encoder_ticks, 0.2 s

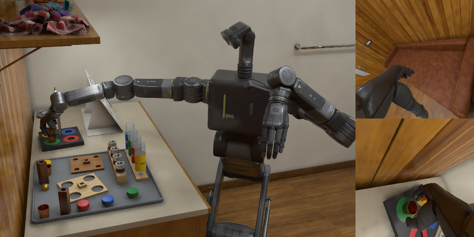R joints 81 85 -93 33 67 -66 62, 198 -898 884, -12 4 -99, -29 -96 -1, 53, tips 15 12 124, 24 81 125, 6 80 125, -10 40 65, -22 40 58. L joints 93 34 -52 105 63 -110 56, 498 148 1135, -1 0 -100, -100 0 1, 96, tips 15 12 123, 21 -106 124, 4 -106 125, -13 -107 122, -28 -104 102. Torso joints 261. Base. Camera 1610 197 1665, -88 -28 -38, -31 95 1
2970,3019,990,2423,2805,1292,2752,53,15,12,124,24,81,125,6,80,125,-10,40,65,-22,40,58,3110,2433,1458,3241,2763,793,2682,96,15,12,123,21,-106,124,4,-106,125,-13,-107,122,-28,-104,102,261,0,0,2048

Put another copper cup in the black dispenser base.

3023,3017,1026,2475,2732,1231,2771,53,15,12,124,24,81,125,6,80,125,-10,40,66,-21,39,58,3109,2433,1458,3241,2762,794,2682,96,15,12,123,21,-106,124,4,-106,125,-13,-107,122,-28,-104,102,261,0,0,2048
